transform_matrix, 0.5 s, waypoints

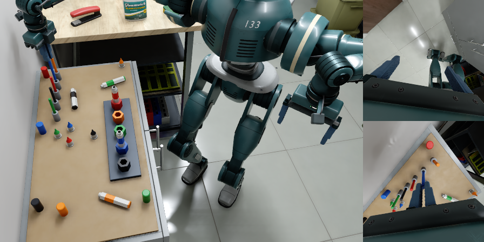R 413 -563 171, 0 0 -100, -97 -23 0, 8. L 298 320 277, 0 0 -100, 0 -100 0, 110. Base. Camera 938 322 939, -55 -33 -77, -55 83 4
right matrix: 0.230 -0.973 0.000 0.413 -0.973 -0.230 -0.002 -0.563 0.002 0.001 -1.000 0.171; gripper: 0.008
left matrix: 1.000 0.000 0.000 0.298 0.000 -1.000 0.000 0.320 0.000 0.000 -1.000 0.277; gripper: 0.110
base: 0.000 0.000 0.000

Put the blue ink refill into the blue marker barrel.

right matrix: 0.229 -0.973 -0.004 0.436 -0.973 -0.229 -0.003 -0.463 0.002 0.005 -1.000 0.210; gripper: 0.000
left matrix: 1.000 0.000 0.000 0.298 0.000 -1.000 0.000 0.320 0.000 0.000 -1.000 0.276
